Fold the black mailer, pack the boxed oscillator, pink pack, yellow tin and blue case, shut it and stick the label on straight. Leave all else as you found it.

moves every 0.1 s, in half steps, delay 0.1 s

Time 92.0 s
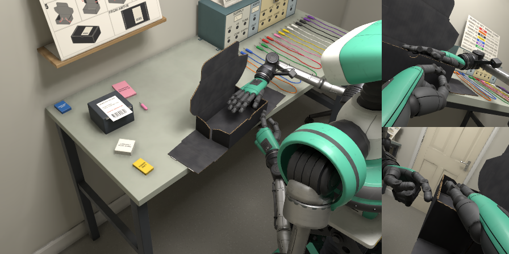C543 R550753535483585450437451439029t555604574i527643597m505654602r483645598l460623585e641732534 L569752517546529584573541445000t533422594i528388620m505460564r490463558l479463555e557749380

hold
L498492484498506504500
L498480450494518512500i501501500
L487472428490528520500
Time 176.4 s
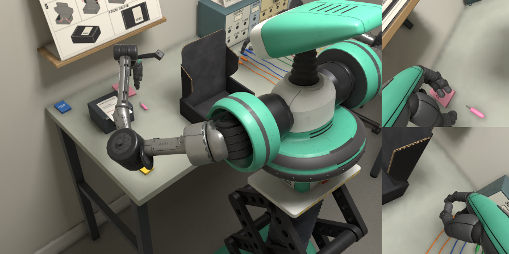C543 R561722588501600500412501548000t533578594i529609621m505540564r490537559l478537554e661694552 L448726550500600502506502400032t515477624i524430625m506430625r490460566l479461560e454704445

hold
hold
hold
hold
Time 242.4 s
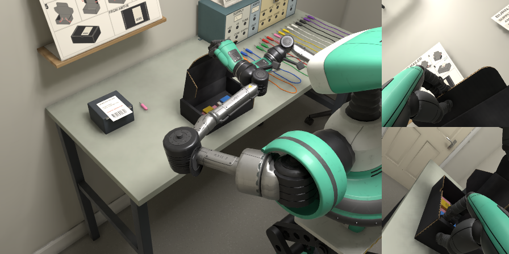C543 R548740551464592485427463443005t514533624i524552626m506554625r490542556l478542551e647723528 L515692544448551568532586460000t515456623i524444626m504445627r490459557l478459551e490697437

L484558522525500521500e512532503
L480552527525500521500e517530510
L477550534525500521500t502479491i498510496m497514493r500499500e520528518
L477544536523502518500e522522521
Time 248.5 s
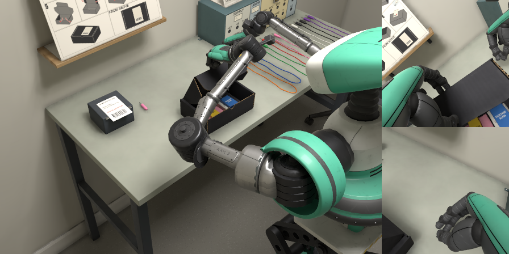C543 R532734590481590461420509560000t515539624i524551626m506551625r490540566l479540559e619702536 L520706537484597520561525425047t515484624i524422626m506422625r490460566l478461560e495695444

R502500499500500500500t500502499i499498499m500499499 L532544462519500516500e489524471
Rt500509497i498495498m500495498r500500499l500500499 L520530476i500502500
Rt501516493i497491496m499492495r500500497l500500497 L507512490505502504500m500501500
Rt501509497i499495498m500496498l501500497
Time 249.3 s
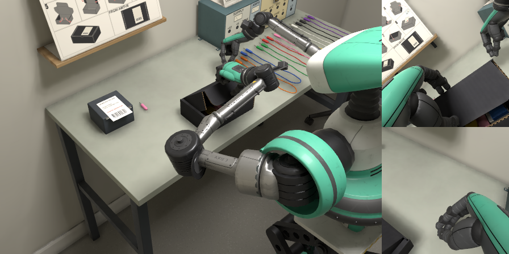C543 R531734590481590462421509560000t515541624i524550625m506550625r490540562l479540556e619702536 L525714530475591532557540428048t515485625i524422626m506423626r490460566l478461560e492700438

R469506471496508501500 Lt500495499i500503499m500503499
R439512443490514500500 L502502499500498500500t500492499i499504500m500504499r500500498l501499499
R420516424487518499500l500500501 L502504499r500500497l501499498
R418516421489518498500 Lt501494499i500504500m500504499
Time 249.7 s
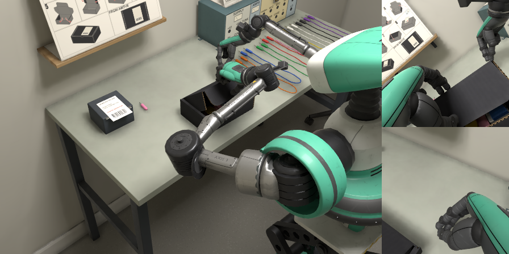C543 R526736585479589460424511564000t515541624i524550625m507550625r490541560l479541554e617704535 L526714530475591532557540429044t515482624i524424625m506424625r490460566l478461559e492700438

R422516423490518500500e471514484 L500504500t501495500i500504500m500504500r500500497l500500498
R426516428491516501500e469510485 L500504500l500500498
R437516437r500501500 L502504499t500496500i500504500m500504500r500499498
R448514446497504500500 L502504499t500495499i500504499m500504499r500499498l500500498
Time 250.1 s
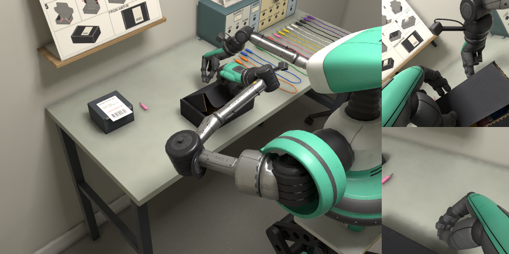C543 R509739569474586456432516572000t515541624i524550625m507550625r490541560l479540555e611707531 L526715530475591531558540429036t515478624i524427625m506427625r490460562l479460557e493701438

R470512455 L502504499500498500500t500495499i500504499m500504499r500499498l500499498
R486508463 L500506500t500497500i500503500r500499498
R498504480 L494512509t500500501m500502500
L486520518
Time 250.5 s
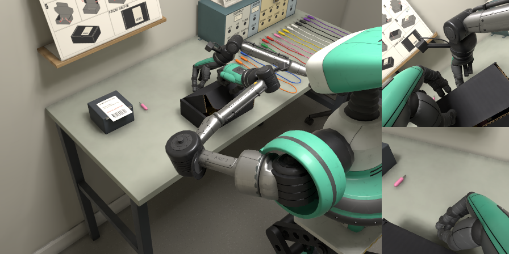C543 R502742560474585455434518573000t515541624i524550625m507550625r490541560l479541555e608709529 L526716530474592531558540429030t515475623i524430625m506430625r490459560l478459554e493701439

R500500500 L481526521r500501501l501501501
L483526517i500501500r500501502l501501502
L488518511r500501503
Lt500498499l500500502
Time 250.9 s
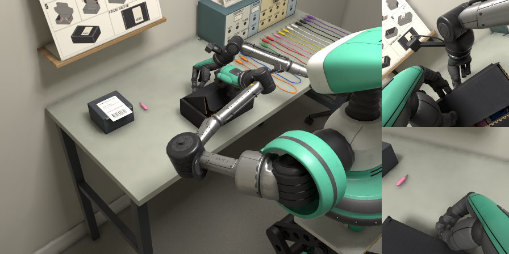C543 R502741559474585455433518573000t515542624i524550625m507550625r490541560l479541555e608710529 L523720533475592531558540429032t515478625i524431625m506431625r490459561l479460555e493703438

Lr500500502
Ll500500502
Lt500498500r500500502
L497510502
L497522502
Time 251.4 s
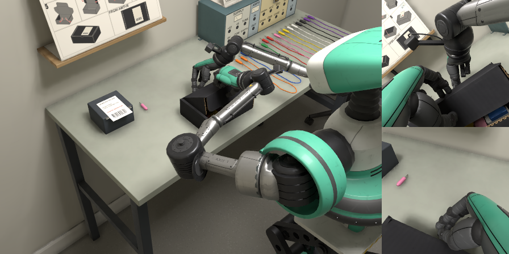C543 R502741559474585455433518572000t515542623i524550625m507550625r490541560l479541555e608710529 L523720534475592531558540429032t515479624i524431625m506431625r490459564l479460558e493703438

L499532498500500500500t500498500i500499500m500499500
L501536494499500498500t501500500i500496500m500497501r500500501l500501501
L506534488496500498500t500502500i500493500m500493501e499508491
L510536483494500495500t500506500i500489500m500489500
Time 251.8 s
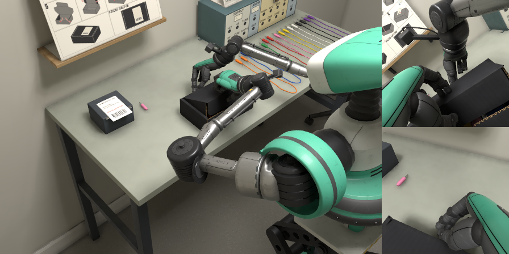C543 R502741559474585455433518572000t515542623i524550626m507550625r490541560l479541555e608710529 L524725533475592531558540429037t515482625i524430625m506430625r490459565l479460558e493705437

L511536482494500495500t500505500i500490500m500490500
L511538485495500496500t500504500i500494500m500492500
L507534493496500498500m500495500
L504532495
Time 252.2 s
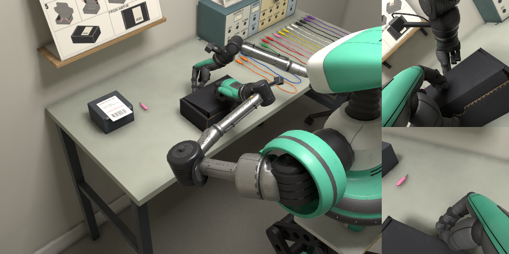C543 R502742559474585455433518572000t515542624i524550625m507550625r490541560l479541555e608710529 L526732530478593528559536428055t515488625i524419625m506417625r490459566l478461559e494708435

R500492510 L502522499m500499500
R501476529501502502500 L502512499i500501500m500501500
R514456547 L502494496m500502501
R539440558503502500500 L506474491m500503501
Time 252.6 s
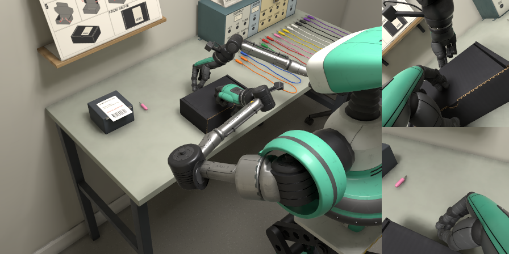C543 R502740561473585455434517573000t515541624i524550625m507550625r490541560l479541555e607708529 L526736529478594527559535428057t515488625i524417625m506415625r490459566l478461559e494710435

R566440561510500500500t500501500i500500499m500500499r500500501 L500454483500508500500m500504500e482478489
R582446559520500500500t500495500i501507500m500507500r500500502l500500501 L487446472504518502500e463472460
R591460557530500500500t500488501i500514501m501514501r500499505l501498503 L469448461507526503500e453472428
R591468557536500501500t500486501i500513501m500512501l500499504 L458456456508532504500e451474405
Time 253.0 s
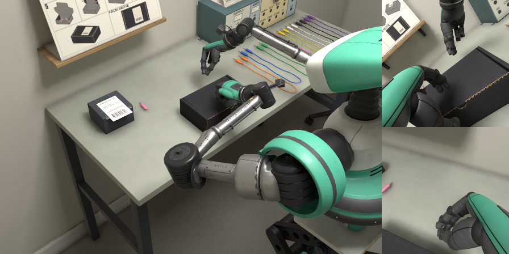C543 R513729573473588462434512574000t515541624i524551625m507551625r490541561l478540555e615705534 L526729526479593529555536424055t515488625i524419625m506418625r490459566l478461559e491706431

R591472557538498502500i499511500m500511500r500499503l500499503 L452460458508534504500e456470391
R594474558538498502500r499500502 L452462458510534503500e464464385
R576478546530500500500 L464470467510528503500e478472405
R539492523514500499500r500500501 L481486481
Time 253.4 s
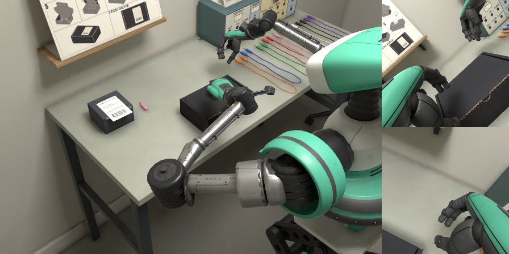C543 R532723586472595486434491574023t515527625i524566625m507566625r490540565l478539559e634706537 L517721518484591539536542416054t515488625i524419625m506419625r490459566l478461559e482700411

hold
R498502501 L498500501
R500500500500500500500
hold
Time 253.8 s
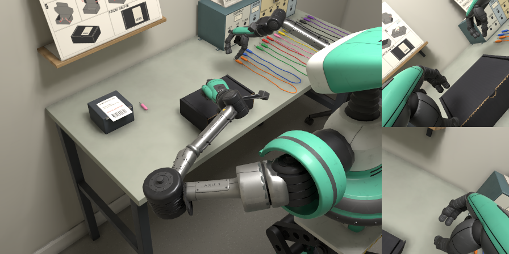C543 R537722589472596492434486574025t515527625i523567625m507567625r490540566l478539559e638706538 L514719516485590542529544415054t515488625i524419625m506419625r490459566l478461559e481699404

hold
R483494460510500507500 L461498474494508502500t500498500i500503500m500503500
R464492420522500516500 L422500450488516504500t500495500i500505500m500505500
R452490394529498519500 L397498434486520505500i500505500m500505500
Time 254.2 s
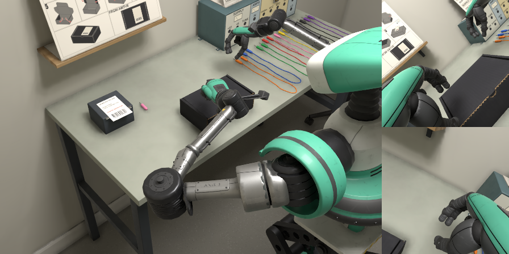C543 R536721587470595495434483573025t515527625i523567625m507567625r490540566l478539559e639706537 L513719515486590541528543414054t515488625i524419625m506419625r490459566l478461559e480698401

R450490393529498519500 L399498432486520505500t500496500i500505500m500505500
R446494398527498520500e494532485 L400500434485518503500t500496500i500505500m500505500
R442498403524498520500 L401500438485518503500t500496500
R439502406524500520500 L401498438488518504500t500499500i500501500m500501500
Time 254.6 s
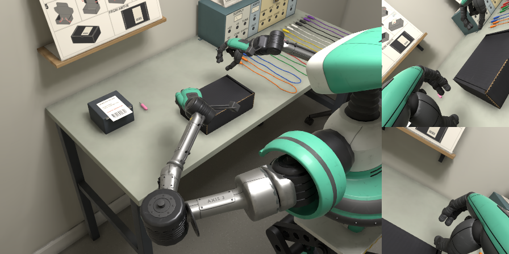C543 R525719567458590513437461567025t515527625i523567625m507567625r490540566l478539559e642714534 L492719501487594533514535407042t515483625i524426625m506426625r490459566l478461559e481689379

R437502407525500517500 L400498437488520504500t500494499i500503500m500503500
R437502407525500517500 L400498437486520505500t500498500i500501500m500500501
R436502408525498517500 L400498437485520506500t500496500i500502500m500502500
R436504408526498518500e442540461 L403500437485520506500t500501500i500499500m500499500
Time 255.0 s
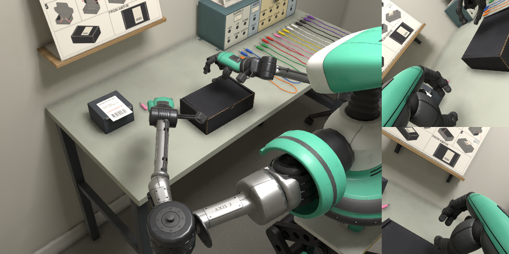C543 R513720548448581527443443559025t515527625i523567625m507567625r490540566l478539559e633723529 L472719488489596526500526404034t515478624i524429625m506429625r490459566l478461559e485684368

R436504408526500518500e441536459 L409500443486518505500
R436504408526500518500e439532453 L442500461491512501500
R436504408525500517500e438530449 L477500485496506501500
R437502410525498517500e438524449
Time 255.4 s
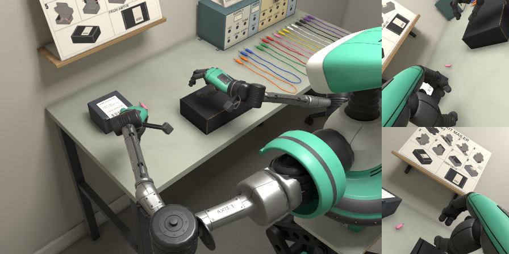C543 R499720530438568540450427547025t515527625i523567625m507567625r490540566l478539559e621730520 L455719476489597519488518402036t515479624i524428625m506428625r490459566l478461559e486683366

R437504410525498517500e438518446 L503500500
R437504410526498518500e437510447
R439504413523498518500e440502447
R462502444515500511500e461500467
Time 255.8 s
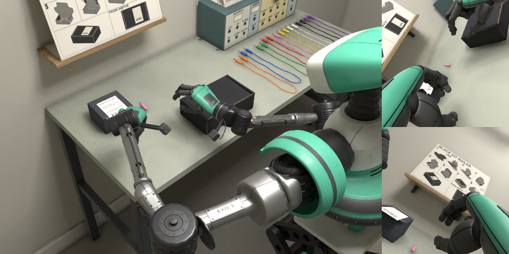C543 R486721512431552550459415533025t515527625i523567625m507567625r490540566l478539559e608734509 L455719476489598519487517402036t515479624i524428625m506428625r490459566l478461559e486683366

R485498479506500505500
hold
hold
hold
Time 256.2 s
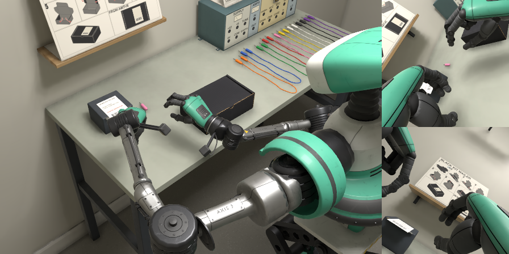C543 R480721505428545553464411527025t515527625i523567625m507567625r490540566l478539559e603734505 L455719476489598519487517402036t515479624i524428625m506428625r490459566l478461559e486683366

hold
hold
L500500500
L498500501
